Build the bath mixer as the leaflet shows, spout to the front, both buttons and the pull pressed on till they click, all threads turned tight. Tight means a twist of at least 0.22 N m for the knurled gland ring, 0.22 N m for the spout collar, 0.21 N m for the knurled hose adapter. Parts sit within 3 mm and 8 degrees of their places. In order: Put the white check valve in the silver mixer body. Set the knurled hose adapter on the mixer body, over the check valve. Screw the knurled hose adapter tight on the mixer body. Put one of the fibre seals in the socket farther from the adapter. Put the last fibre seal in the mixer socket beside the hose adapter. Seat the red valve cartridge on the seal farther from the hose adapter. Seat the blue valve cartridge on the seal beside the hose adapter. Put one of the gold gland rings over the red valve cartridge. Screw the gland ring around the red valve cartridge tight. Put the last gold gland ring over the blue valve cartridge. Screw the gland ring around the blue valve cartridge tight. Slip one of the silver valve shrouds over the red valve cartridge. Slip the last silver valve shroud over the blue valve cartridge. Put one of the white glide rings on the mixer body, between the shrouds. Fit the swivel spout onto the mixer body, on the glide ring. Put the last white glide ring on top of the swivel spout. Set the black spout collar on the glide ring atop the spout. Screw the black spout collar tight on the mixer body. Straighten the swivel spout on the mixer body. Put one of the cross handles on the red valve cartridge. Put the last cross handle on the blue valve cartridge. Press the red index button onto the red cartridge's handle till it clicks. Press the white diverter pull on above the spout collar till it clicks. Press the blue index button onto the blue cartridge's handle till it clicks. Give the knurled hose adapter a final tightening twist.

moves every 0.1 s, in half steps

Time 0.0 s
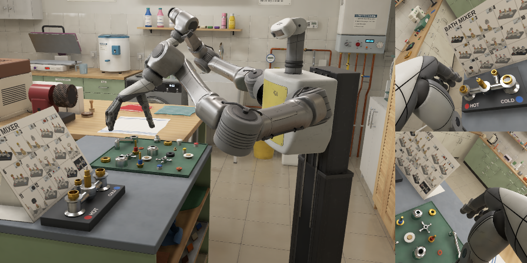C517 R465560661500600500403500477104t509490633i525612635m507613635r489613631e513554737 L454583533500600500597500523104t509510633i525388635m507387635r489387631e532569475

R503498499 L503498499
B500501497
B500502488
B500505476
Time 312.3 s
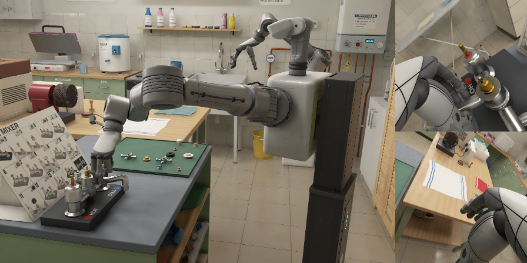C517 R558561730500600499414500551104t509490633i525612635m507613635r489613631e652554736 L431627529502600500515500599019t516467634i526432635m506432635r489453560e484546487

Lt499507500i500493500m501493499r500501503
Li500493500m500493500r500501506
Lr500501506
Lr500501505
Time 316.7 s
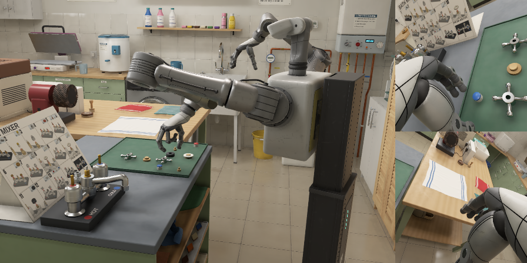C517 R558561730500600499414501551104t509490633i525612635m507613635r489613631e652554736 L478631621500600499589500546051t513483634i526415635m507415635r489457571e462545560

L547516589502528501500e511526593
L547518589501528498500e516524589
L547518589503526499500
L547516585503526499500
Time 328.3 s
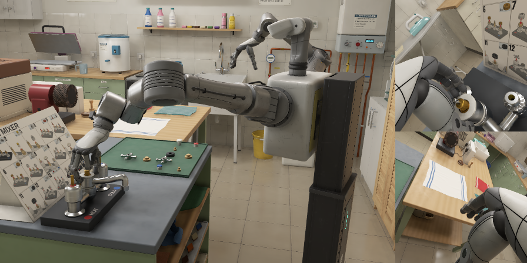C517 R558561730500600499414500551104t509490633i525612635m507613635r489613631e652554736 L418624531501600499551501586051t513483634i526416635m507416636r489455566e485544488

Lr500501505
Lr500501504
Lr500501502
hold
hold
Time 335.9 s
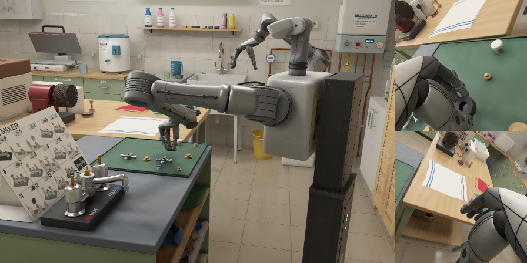C517 R558561730500600499414500551104t509490633i525612635m507613635r489613631e652554736 L473641654500600500564500423029t515474634i526429635m506429635r489454561e459559555

L482424475500496500500t502474492i498512496e509434470
L465424453500494500500t502473492m500515494e511438443
L448442431500492500500t502472491e512456423
L436464420500492500500t502472491e512474411
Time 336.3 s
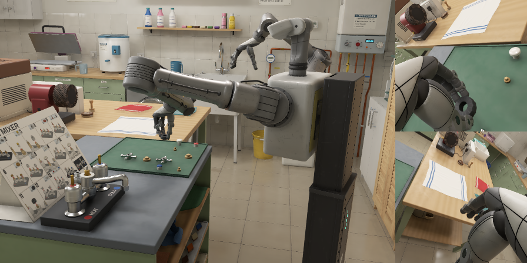C517 R558561730500600499414500551104t509490633i525612635m507613635r489613631e652554736 L466625645500600500567500426029t515474634i526430635m507429635r489453560e461547543

L431476414500490500500t502472491e515482409
L432480412500490500500t502472492e521484412
L436478412500490500500t502473492e525486417
L438478409500490500500t502472492e529486417
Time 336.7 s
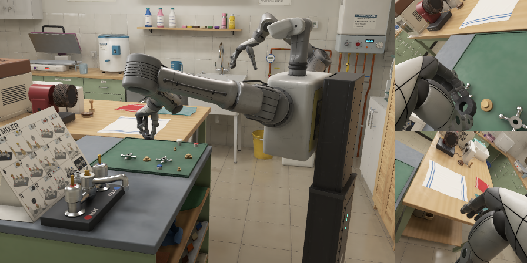C517 R558561730500600499414500551104t509490633i525612635m507613635r489613631e652554736 L451620627500600501572500431029t515474634i526430635m507429635r489453560e466543523

L442478407500490500500t502472492e534486417
L445478406499490502500t502472492e536486426
L449478403497490501500t502472491
L450478402498490499500t502472491
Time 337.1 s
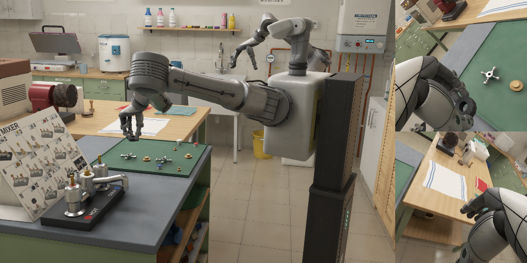C517 R558561730500600499414500551104t509490633i525612635m507613635r489613631e652554736 L439616607500600500577500436028t515474634i526430635m507429635r489453560e474540505

L455476400500490500500t502472491
L457476397499490502500t502472492
L462476397499490502500t502472492
L464478397500490500500t502472491
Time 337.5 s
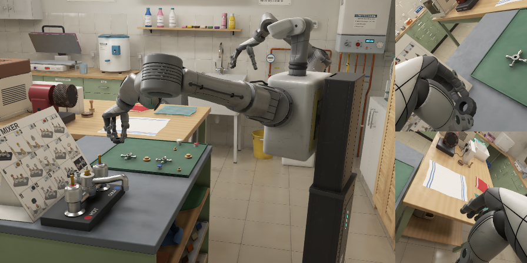C517 R558561730500600499414500551104t509490633i525612635m507613635r489613631e652554736 L429611586500600500582500442028t515474634i526430635m507429635r489453560e484540490

L470478395500490500500t502472491
L473478395500488500500t502472491
L478478393498488499500t502472491
L481478393498490499500t502472491
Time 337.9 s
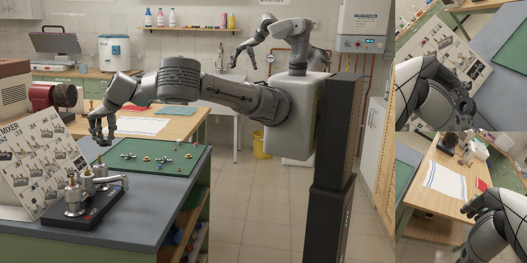C517 R558561730500600499414500551104t509490633i525612635m507613635r489613631e652554736 L423607563500600501586500449028t515474634i526430635m507429635r489453560e496540478

L484476392499490502500t502472491
L485478393499490502500t502472491m499515493
L485482393498490499500t502472491
L487492401498492499500t502472491
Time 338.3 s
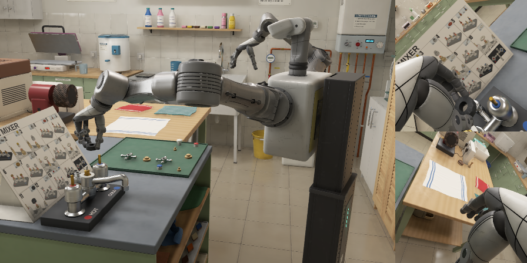C517 R558561730500600499414500551104t509490633i525612635m507613635r489613631e652554736 L419603540500600501589500455028t515474634i526430635m507429635r489453560e508541469

L491518434500494500500t502472491i498511497
L495542469t502472491
L500544493t502472491
L503530499t502473492
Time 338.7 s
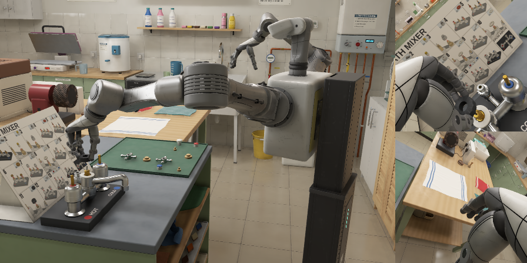C517 R558561730500600499414500551104t509490633i525612635m507613635r489613631e652554736 L417609531500600501591500458028t515474634i526429635m507429635r489453560e511542468

L504518500t502473492
L504512500499500502500t502473492
Lt502473491
Lt502473491
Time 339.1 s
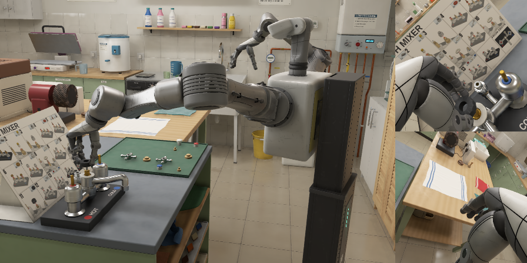C517 R558561730500600499414500551104t509490633i525612635m507613635r489613631e652554736 L418613531500600500591500458028t515474634i526429635m507429635r489453560e510542468

Lt502473492m499516494
Lt502473492
L501498498t502473492
Lt502473491
